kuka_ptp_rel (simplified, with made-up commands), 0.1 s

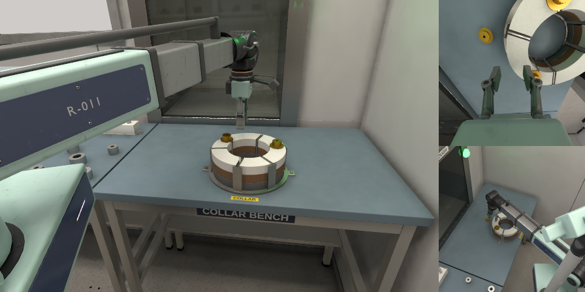R joints -44 93 112 112 0 -93 70, 538 479 882, 0 0 -100, -44 -90 0, 44. Torso joints 585. Base. Camera 311 -239 1174, 18 88 -45, 97 -22 -4

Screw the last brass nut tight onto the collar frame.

PTP_REL {A1 0.21, A2 -0.03, A3 4.9, A4 4.9, A5 -0.01, A6 0.00, A7 -11.16}
